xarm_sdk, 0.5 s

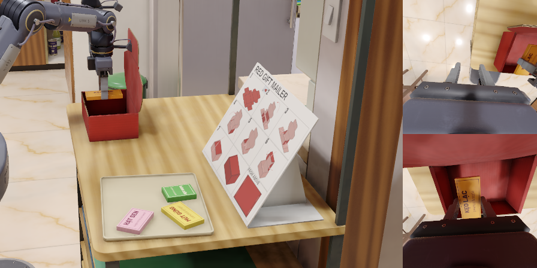R 476 92 101, 0 0 -100, -1 -100 0, 49. L 469 294 174, 0 0 -100, 3 -100 0, 44. Base. Camera 257 -1865 816, 24 88 -40, 97 -25 3
right.set_servo_cartesian([475.8, 92.4, 101.5, 179.8, 0.0, -0.3])
right.set_gripper_position(378)
left.set_servo_cartesian([469.0, 293.8, 173.7, -180.0, 0.1, 1.7])
left.set_gripper_position(339)
base.move(0.0, 0.0, 0.0)

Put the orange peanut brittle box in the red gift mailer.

right.set_servo_cartesian([484.5, 104.5, 20.6, 180.0, 0.2, 0.1])
right.set_gripper_position(494)
left.set_servo_cartesian([469.1, 293.4, 173.7, -180.0, 0.0, 1.7])
base.move(-0.1, 0.1, 0.0)
